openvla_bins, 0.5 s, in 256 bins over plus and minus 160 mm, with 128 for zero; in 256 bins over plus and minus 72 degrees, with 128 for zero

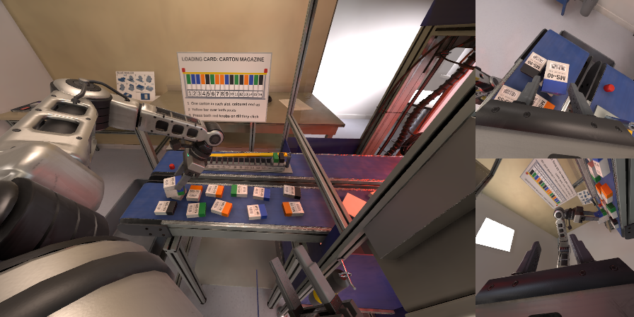R 90 182 283, -41 -74 53, -47 67 58, 57. L -207 75 554, -62 72 31, -30 -59 75, 56. Base. Head 36 38. Camera 1372, 0 -79 -61

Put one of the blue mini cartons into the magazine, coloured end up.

128 128 128 128 128 128 132 128 124 125 128 128 128 89 128 128 128 128 128
